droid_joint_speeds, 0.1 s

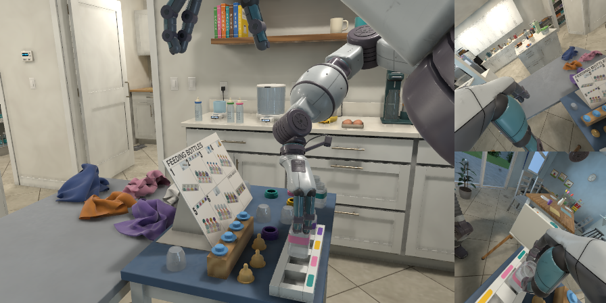R joints -47 141 52 111 132 -36 -63, 592 -49 135, 0 0 -100, -20 98 0, 36, tips 22 28 153, 30 84 155, 6 84 154. L joints 120 46 -56 104 71 -104 49, 716 214 567, 0 0 -100, -100 0 0, 119, tips 22 14 152, 30 -130 154, 6 -130 154. Torso joints 466. Base. Camera 529 785 535, 29 -93 -25, -96 -29 -2

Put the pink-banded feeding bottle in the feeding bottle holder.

[0.00, 0.02, 0.00, 0.00, -0.01, 0.02, 0.02, 0.83, 0.000, 0.000, 0.000, 0.000, 0.000, 0.000, 0.000, 0.000, 0.000, -0.01, 0.02, 0.01, 0.00, 0.01, 0.01, -0.01, 0.00, 0.000, 0.000, 0.000, 0.000, 0.000, 0.000, 0.000, 0.000, 0.000, 0.000, 0.000, 0.000, 0.00]
